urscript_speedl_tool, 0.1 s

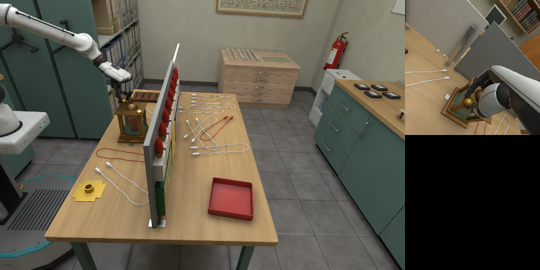R -374 559 1097, 1 100 -9, 100 -1 1, 0, tips 5 51 177, 37 79 178, 9 63 99, -14 58 88, -31 58 80. Base. Camera 753, 3 57 82, 100 -6 0

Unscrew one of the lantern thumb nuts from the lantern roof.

speedl(in_tool([0.000, 0.000, 0.000, 0.00, 0.00, 0.00]), a=5)
rq_move(251)
set_thumb([-0.001, -0.032, 0.002])
set_index([-0.002, 0.026, 0.008])
set_middle([0.000, 0.000, 0.000])
set_ring([0.000, 0.000, 0.000])
set_little([0.000, 0.000, 0.000])
set_base([0.000, 0.000, 0.00])
